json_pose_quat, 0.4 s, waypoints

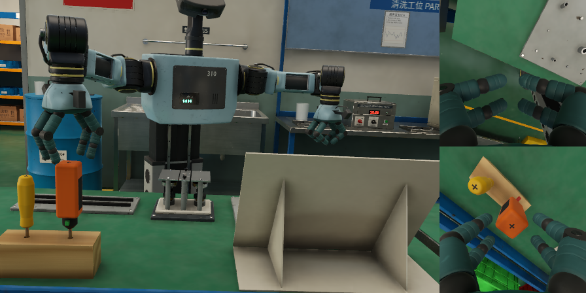R 558 -473 235, 0 0 -100, -36 93 0, 53, tips 18 -35 131, 19 35 131, -19 35 131, -19 -35 131. L 395 319 180, 0 0 -100, 0 -100 0, 13, tips 18 14 109, 19 -14 109, -19 -15 109, -19 14 109. Base. Camera 1372 -570 415, -87 45 -19, 45 89 5
{"right": {"position": [0.558, -0.473, 0.235], "rotation": [0.001, 0.182, -0.983, 0.001], "gripper": 0.053, "thumb": [0.018, -0.035, 0.131], "index": [0.019, 0.035, 0.131], "middle": [-0.019, 0.035, 0.131], "ring": [-0.019, -0.035, 0.131]}, "left": {"position": [0.395, 0.319, 0.180], "rotation": [0.001, 1.000, 0.000, -0.001], "gripper": 0.013, "thumb": [0.018, 0.014, 0.109], "index": [0.019, -0.014, 0.109], "middle": [-0.019, -0.015, 0.109], "ring": [-0.019, 0.014, 0.109]}, "base": [0.000, 0.000, 0.000]}

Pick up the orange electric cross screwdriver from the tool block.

{"right": {"position": [0.560, -0.474, 0.144], "gripper": 0.054, "ring": [-0.019, -0.034, 0.131]}, "left": {"position": [0.396, 0.319, 0.180], "gripper": 0.012, "index": [0.019, -0.015, 0.109], "ring": [-0.019, 0.014, 0.108]}, "base": [0.000, 0.000, 0.001]}
